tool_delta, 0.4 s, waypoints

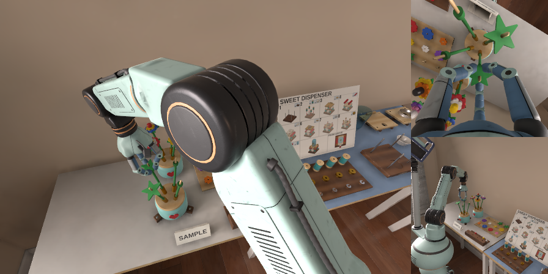R -172 502 355, 24 96 -11, -95 21 -22, 22, tips 0 -12 146, 11 6 147, -28 16 146. Base. Head -16 46. Camera 1533, 0 72 70, 100 0 0

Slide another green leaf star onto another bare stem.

R500500504500500500486t500510495i487490492m514493495 B500500500 E500500
